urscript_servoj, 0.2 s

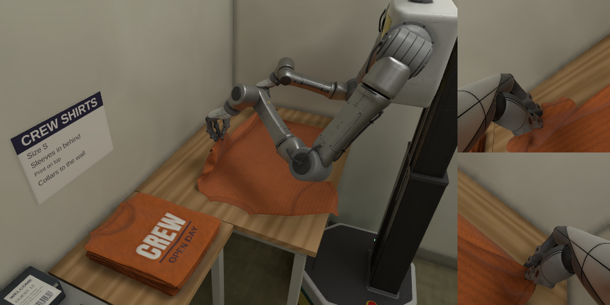R joints 10 16 -12 102 5 -73 22, 607 -295 81, 0 0 -100, 100 -6 0, 0, tips 17 41 135, 26 55 136, 6 52 135, -11 51 132. L joints 23 20 -32 104 7 -81 39, 640 155 148, 1 0 -100, -100 5 -1, 0, tips 17 -40 135, 26 -53 135, 7 -53 136, -11 -52 132. Torso joints 856. Base. Camera 172 1205 854, 31 -76 -56, -93 -37 0
servoj([0.1698, 0.2856, -0.2157, 1.7803, 0.0911, -1.2661, 0.3820]) # right
rq_move(255) # right
set_thumb([0.017, 0.041, 0.135]) # right
set_index([0.026, 0.055, 0.136]) # right
set_middle([0.006, 0.052, 0.135]) # right
set_ring([-0.011, 0.051, 0.132]) # right
servoj([0.4004, 0.3430, -0.5563, 1.8191, 0.1202, -1.4134, 0.6771]) # left
rq_move(255) # left
set_thumb([0.017, -0.040, 0.135]) # left
set_index([0.026, -0.053, 0.135]) # left
set_middle([0.007, -0.053, 0.136]) # left
set_ring([-0.011, -0.052, 0.132]) # left
set_torso([0.856])
set_base([0.000, 0.000, 0.0000])

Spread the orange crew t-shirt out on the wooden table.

servoj([0.1448, 0.2857, -0.2167, 1.8094, 0.0869, -1.2722, 0.3812]) # right
set_thumb([0.023, 0.085, 0.110]) # right
set_index([0.018, 0.029, 0.123]) # right
set_middle([0.006, 0.039, 0.128]) # right
servoj([0.3476, 0.3497, -0.5642, 1.8902, 0.0986, -1.4391, 0.6821]) # left
set_thumb([0.023, -0.086, 0.110]) # left
set_index([0.017, -0.028, 0.122]) # left
set_middle([0.005, -0.038, 0.127]) # left
